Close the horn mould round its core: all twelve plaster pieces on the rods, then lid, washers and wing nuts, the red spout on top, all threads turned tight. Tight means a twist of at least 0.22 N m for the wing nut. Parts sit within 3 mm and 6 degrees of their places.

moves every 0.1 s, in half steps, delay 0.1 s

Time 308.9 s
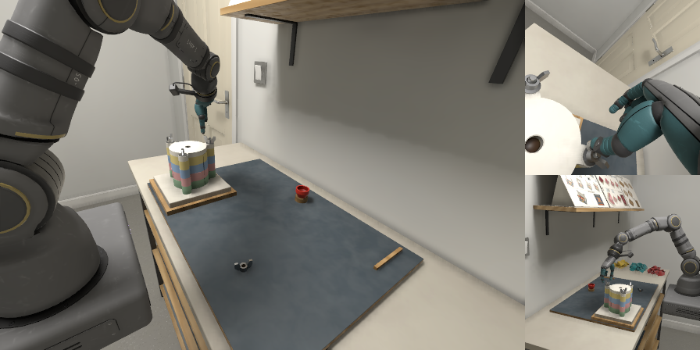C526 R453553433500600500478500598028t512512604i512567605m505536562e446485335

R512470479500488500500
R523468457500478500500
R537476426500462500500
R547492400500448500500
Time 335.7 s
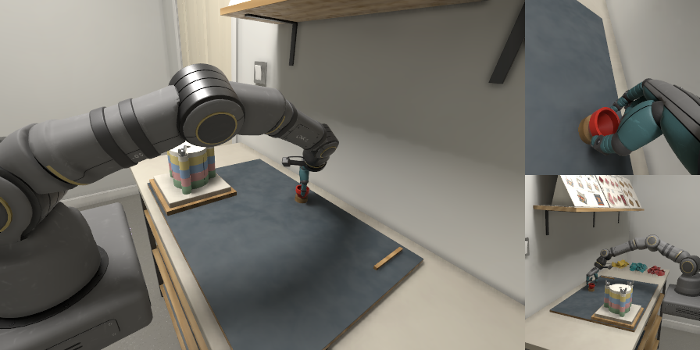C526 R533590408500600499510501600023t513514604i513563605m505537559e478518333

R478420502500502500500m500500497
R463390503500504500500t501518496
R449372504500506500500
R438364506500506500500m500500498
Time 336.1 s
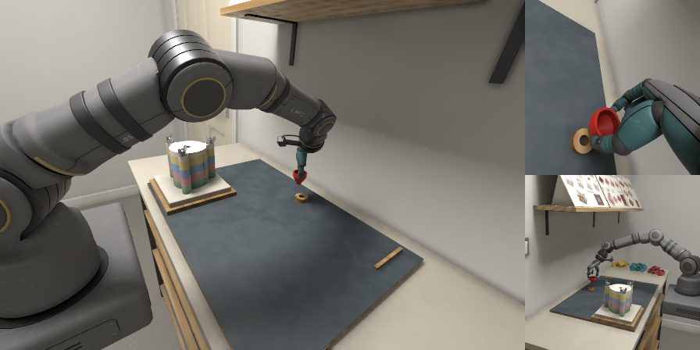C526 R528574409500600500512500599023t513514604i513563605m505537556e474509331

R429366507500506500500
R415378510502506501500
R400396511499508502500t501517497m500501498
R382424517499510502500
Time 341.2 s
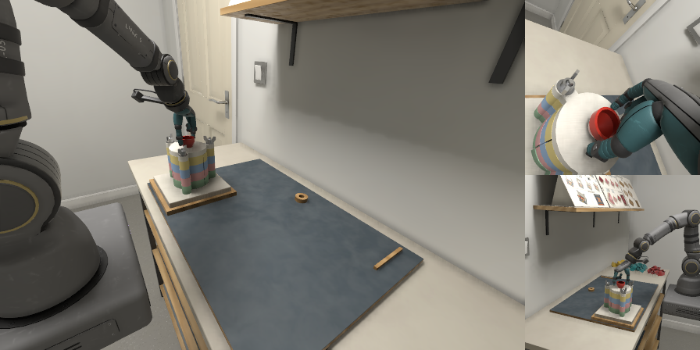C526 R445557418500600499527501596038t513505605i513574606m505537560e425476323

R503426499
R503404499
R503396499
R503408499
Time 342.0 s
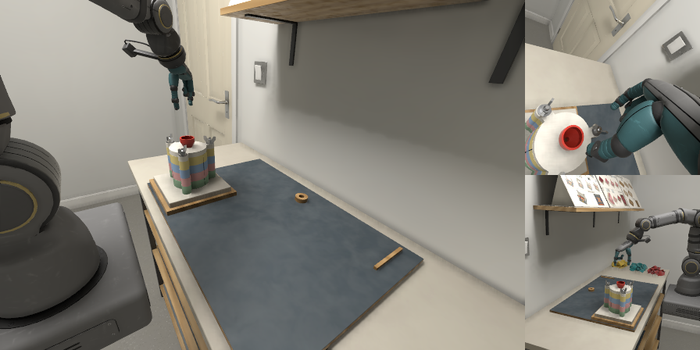C526 R444532418500600500527501596037t513505605i513574606m505536562e418475318

hold
hold
hold
hold
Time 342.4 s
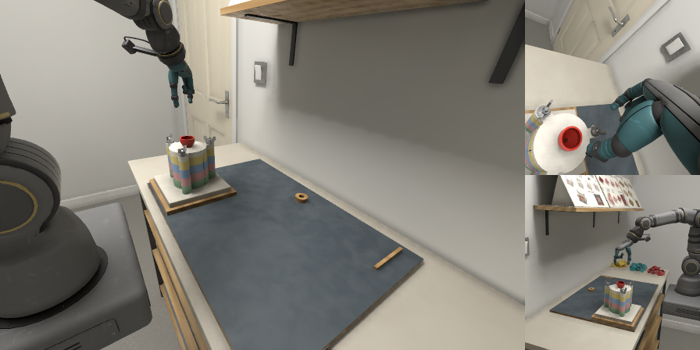C526 R444531418500600500527501596037t513505605i513574606m505536562e418475318

hold
hold
hold
hold
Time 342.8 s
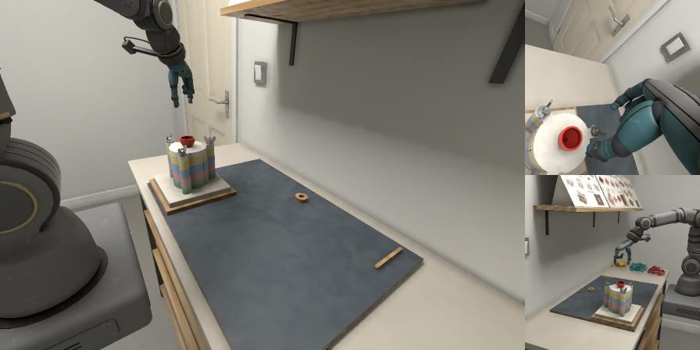C526 R444531418500600500527501596037t513505605i513574606m505536562e418475318

hold
hold
hold
hold
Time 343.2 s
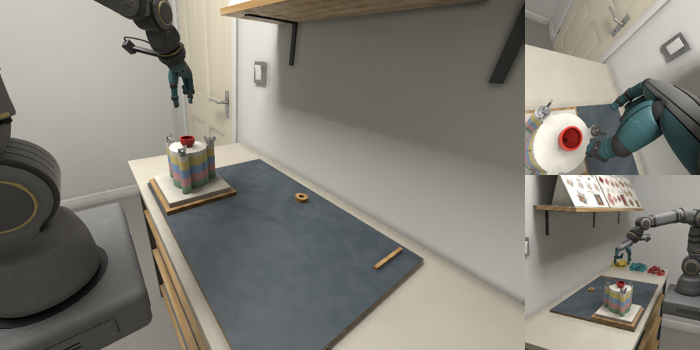C526 R444531418500600500527501596037t513505605i513574606m505536562e418475318

done
